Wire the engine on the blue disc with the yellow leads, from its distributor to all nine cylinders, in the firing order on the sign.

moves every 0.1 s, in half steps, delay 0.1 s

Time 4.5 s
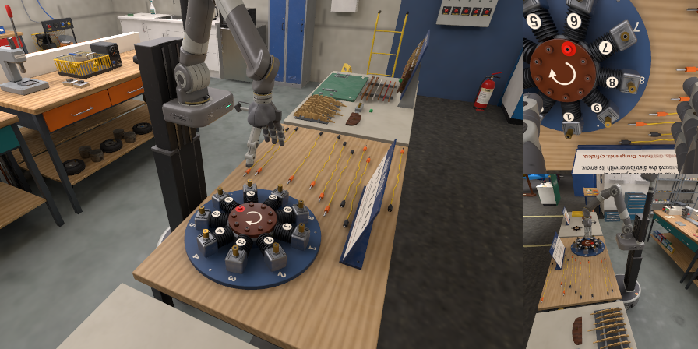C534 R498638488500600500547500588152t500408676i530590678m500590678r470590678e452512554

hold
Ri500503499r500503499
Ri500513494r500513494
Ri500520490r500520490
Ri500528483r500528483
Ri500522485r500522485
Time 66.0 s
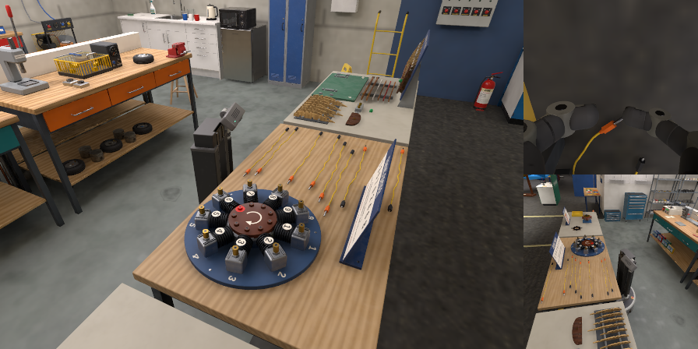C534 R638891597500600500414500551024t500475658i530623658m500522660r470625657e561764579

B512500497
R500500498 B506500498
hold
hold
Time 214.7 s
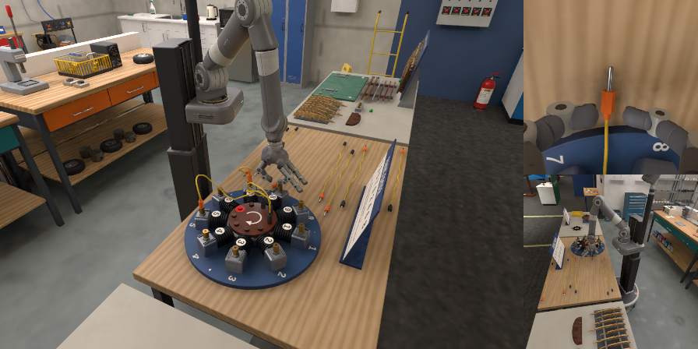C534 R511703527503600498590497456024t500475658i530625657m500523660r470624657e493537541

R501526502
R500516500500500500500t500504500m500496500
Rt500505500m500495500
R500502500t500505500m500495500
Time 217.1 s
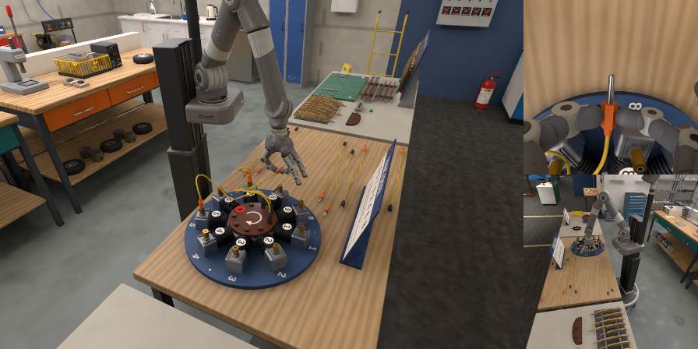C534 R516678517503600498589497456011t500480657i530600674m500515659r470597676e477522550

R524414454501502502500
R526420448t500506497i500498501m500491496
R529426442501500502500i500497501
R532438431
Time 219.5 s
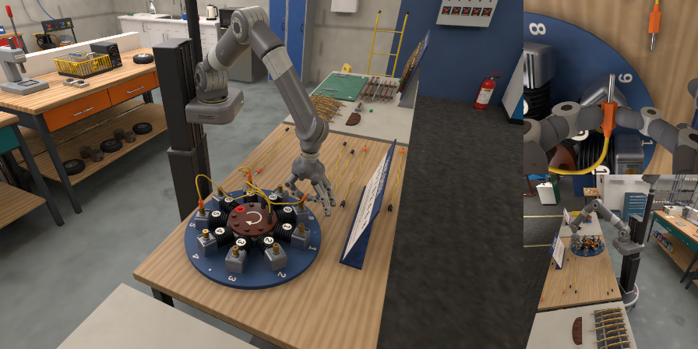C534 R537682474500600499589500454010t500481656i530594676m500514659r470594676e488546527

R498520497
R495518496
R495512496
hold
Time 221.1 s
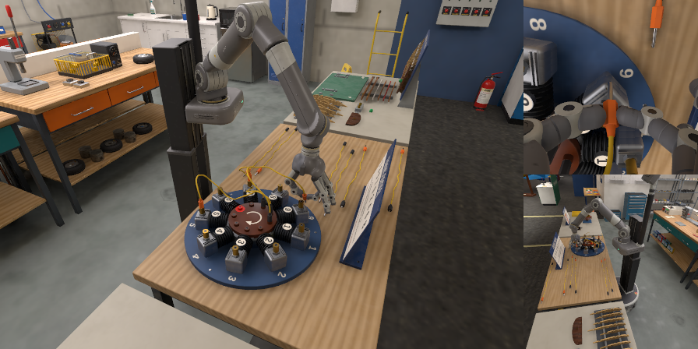C534 R536677475495599487589499454009t500483657i530596676m500515661r470595676e492540536

R489456493463502519500e535474572
R489468488456502523500e542488566
R492484486455500521500e557506567
R496496489462500517500
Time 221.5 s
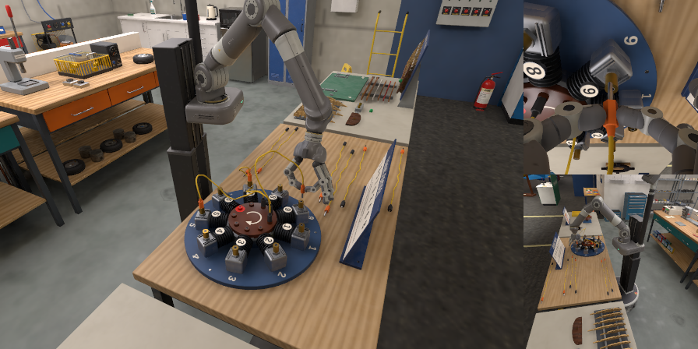C534 R533669471481589459589497454009t500483657i530596676m500515661r470595676e500537551

R496500493476500511500
hold
Ri500499500m500461467
R500502500
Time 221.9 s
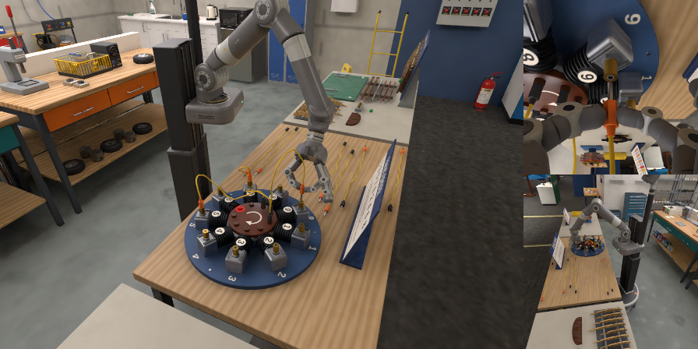C534 R533669470477583450589497454009t500483657i530595676m500515661r470595676e506539556

hold
hold
hold
R500504500
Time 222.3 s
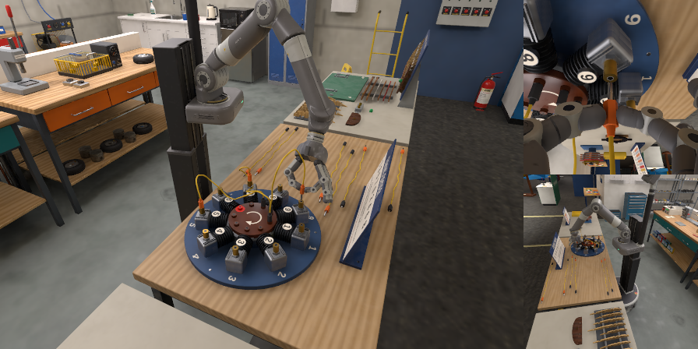C534 R533669470477583450589497454009t500483657i530594676m500515661r470595676e506539556

R500510500501500497500
R500512500
R500510500
R500510500499500498500
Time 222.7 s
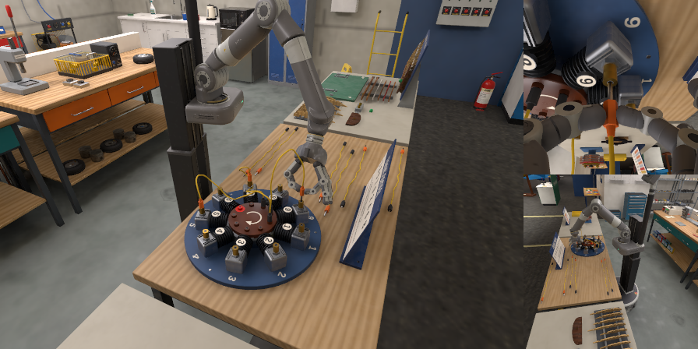C534 R533672470478584450589496454009t500483657i530595676m500515661r470595676e507540556

R500510500
R500512500
R500512500
R500512500
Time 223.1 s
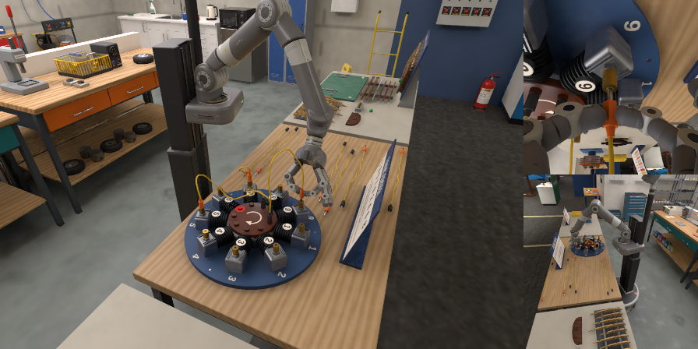C534 R533674470478584450589495454008t500483657i530595676m500515661r470595676e508541556

R500514500
R499514498
R500512500
R500514500t500522486m500462466
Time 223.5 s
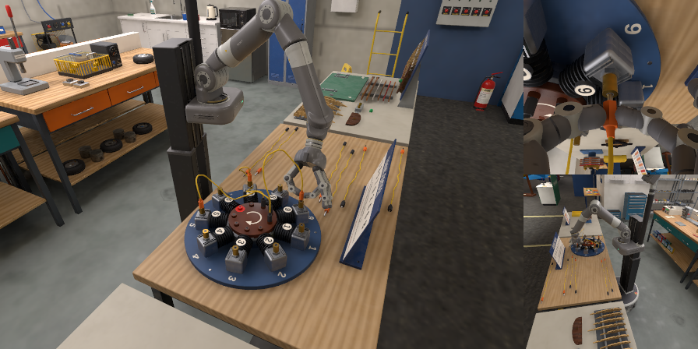C534 R533676470478584450589495454008t500483657i530595676m500515661r470595676e509542555

R500518500
R500522500
R500524500
R500520500
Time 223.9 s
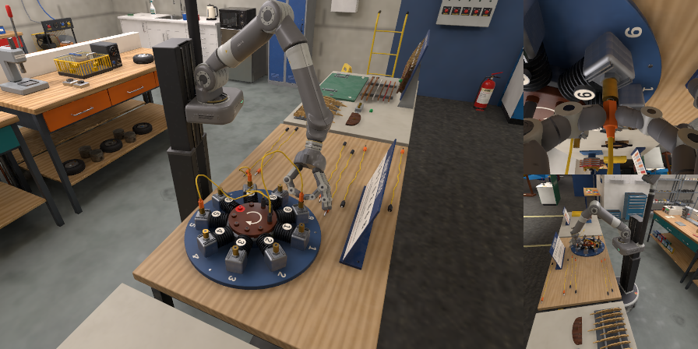C534 R533678470478584450589495454008t500483657i530595676m500515661r470595676e510544555

R499518498
R500520500
R500526500t500523485m500462469
R500530500
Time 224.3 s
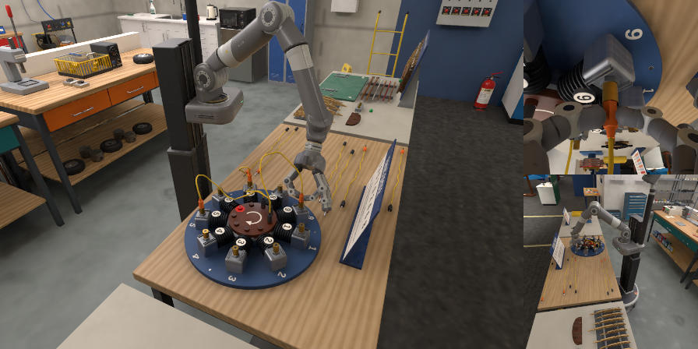C534 R533679470479583449589495454009t500483656i530595676m500515660r470595676e511545555

R502502499
hold
hold
hold
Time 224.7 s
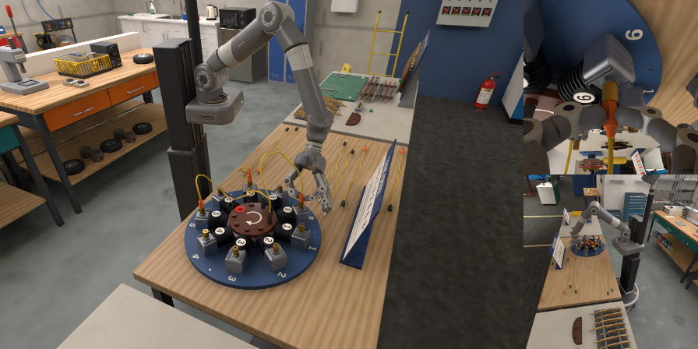C534 R533679470478584450589495454008t500483657i530595676m500514661r470595676e510544555

hold
hold
R500500500
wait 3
Rt500519488m500468476
Rt500508496m500486493
Rt500499500m500500501
Rt500498500m500502500
Rt500496500m500503500
Rt500496500m500504500
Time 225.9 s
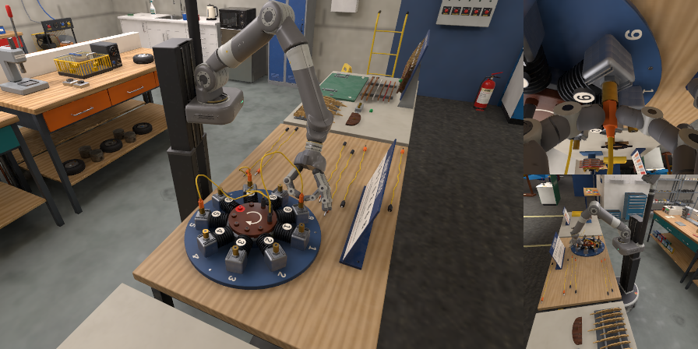C534 R533679471478584450589495454012t500481657i530595676m500516662r470595676e510544555

Rt500488502i500514493m500512499r500513494
Rt500482502i500517491m500518499r500517491
Rt500481509i500517490m500523511r500520488
Rt500482514i500516489m500518514r500516489
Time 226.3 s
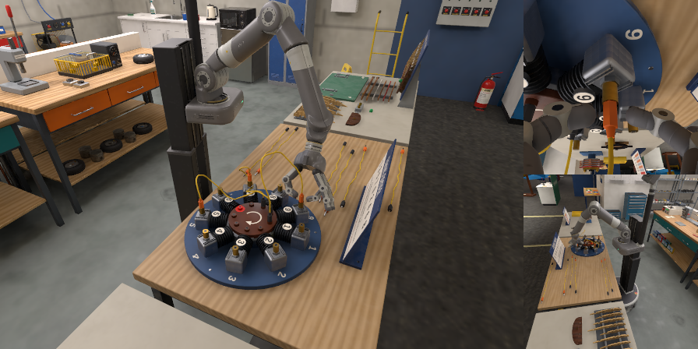C534 R533679470478584450589495454044t500466660i530610668m500533664r470610668e510544555

Rt500489512i500514490r500513490
Rt500494507i500510492r500508493
Rm500501501r500505496
Ri500502498
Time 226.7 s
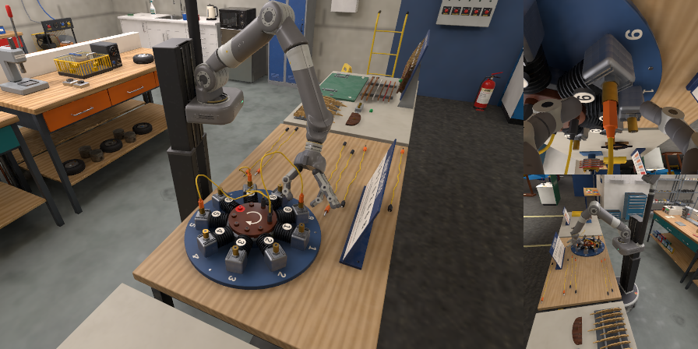C534 R533679470478584450589495454067t500454673i530622660m500544675r470624658e510544555

Ri500504496
Rt500500499
hold
R501494506i500505496
R503486512501500502500
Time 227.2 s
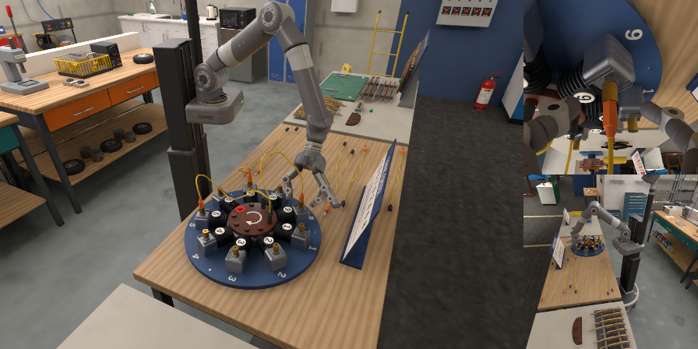C534 R533679471478584450589495454068t500453673i530622660m500545675r470625657e510544555

R506466527508500507500i500503497
R508448537519500512500
R490432536528502516500
R469424530534504520500
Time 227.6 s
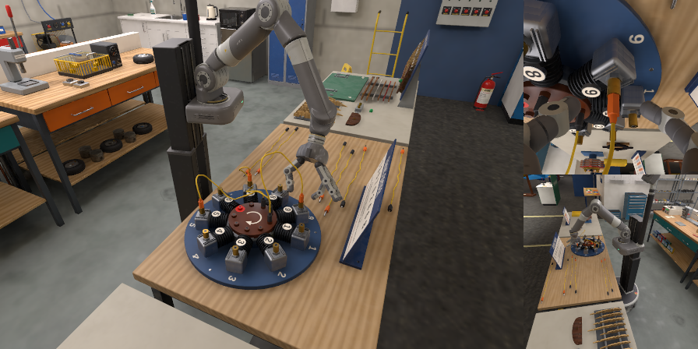C534 R534670477473586457589505454068t500453673i530625656m500545675r470625657e503537554

R444430516531504517500
R425440506526504513500
R415444500524504514500
R414444499521504513500
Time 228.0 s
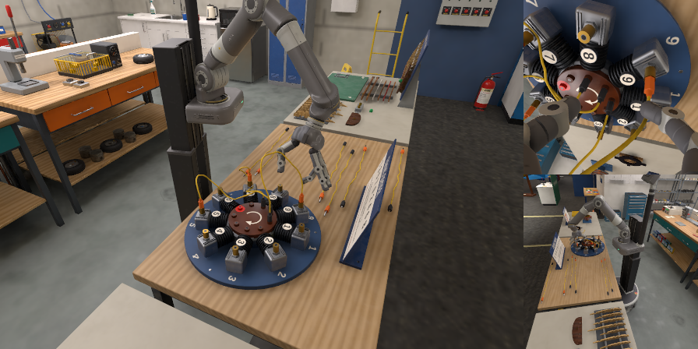C534 R521655481462590477586525456068t500453673i530625656m500545675r470625657e492530552

R415444496521506513500
R414444499521506513500
R414444499520506514500
R417440499519506512500
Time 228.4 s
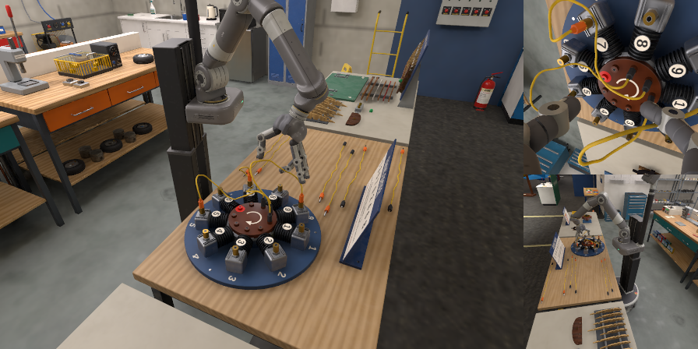C534 R502643481454588492582539458068t500453673i530625656m500545675r470625657e483525551

R426432503518506511500
R434424510512506509500
R448416518507504505500
R464414525504502500500
